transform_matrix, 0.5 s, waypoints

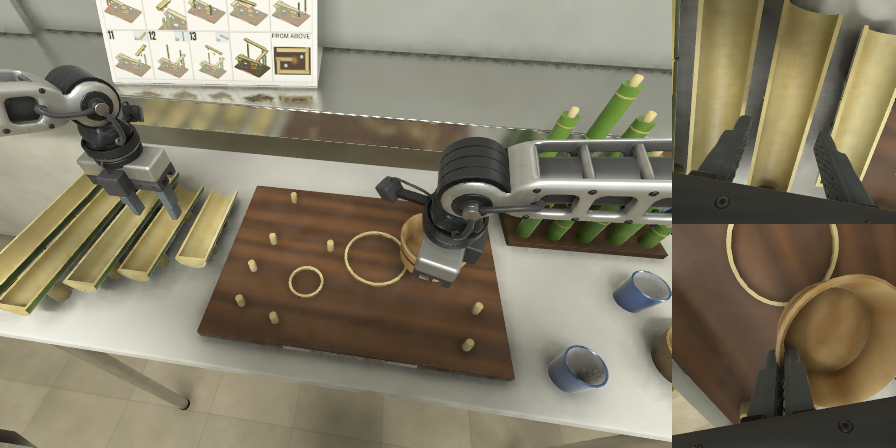R 385 -94 88, 12 -3 -99, 96 -27 13, 4. L 442 368 85, 0 0 -100, -1 -100 0, 58. Base. Head 8 52. Camera 115 10 513, 62 8 -78, 14 -99 0
right matrix: 0.268 0.955 0.125 0.385 0.964 -0.266 -0.033 -0.094 0.002 0.129 -0.992 0.088; gripper: 0.004
left matrix: 1.000 -0.006 -0.002 0.442 -0.006 -1.000 0.003 0.368 -0.002 -0.003 -1.000 0.085; gripper: 0.058
base: 0.000 0.000 0.000
head: 0.136 0.899

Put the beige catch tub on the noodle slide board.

right matrix: 0.267 0.955 0.129 0.388 0.964 -0.265 -0.029 -0.006 0.006 0.132 -0.991 0.065; gripper: 0.000
left matrix: 1.000 -0.007 -0.002 0.442 -0.007 -1.000 0.003 0.368 -0.002 -0.003 -1.000 0.086
head: 0.134 0.898
